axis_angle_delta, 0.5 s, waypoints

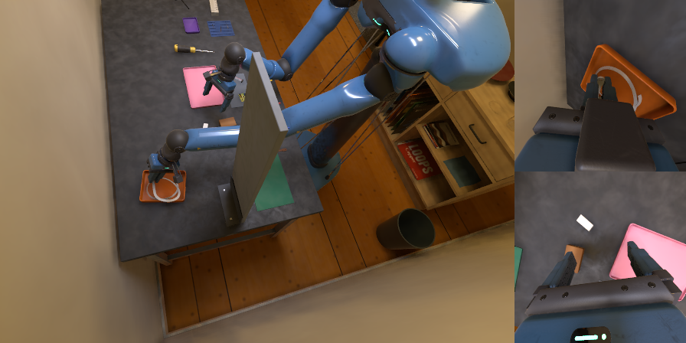R 571 -1 104, 33 17 -93, 61 -79 7, 94. L 818 310 51, 50 19 -85, -83 -17 -53, 12. Camera 625 706 978, -19 -38 -90, -98 14 15

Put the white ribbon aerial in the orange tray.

left position: 0.4 0.0 -1.7; rotation: 0.15 -0.06 -0.99 5.9; gripper: 0.5
